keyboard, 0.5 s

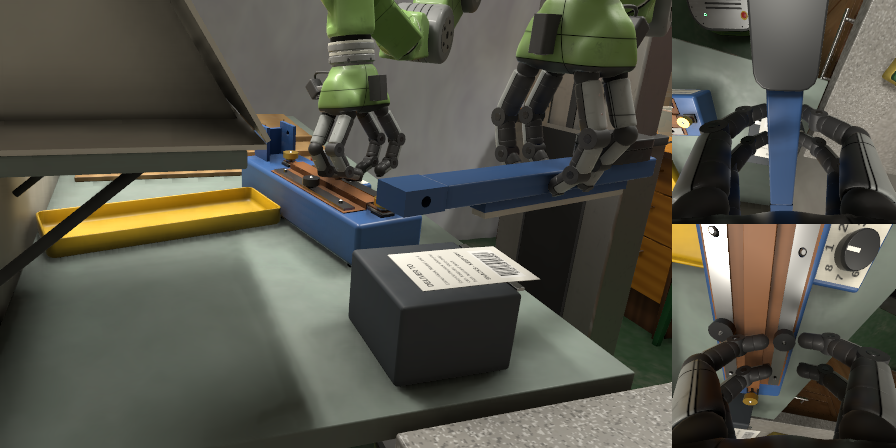R 42 218 766, 12 99 -12, 73 -1 68, 28, tips 18 -22 131, 18 22 131, -18 21 131, -18 -21 130. L 203 132 518, 0 100 0, 52 0 -86, 29, tips 19 22 146, 18 -23 146, -18 -23 146, -18 22 146. Base. Camera 292, 2 35 94, 100 -5 0

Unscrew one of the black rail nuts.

R> a19 s1 e64 x1 L> x15
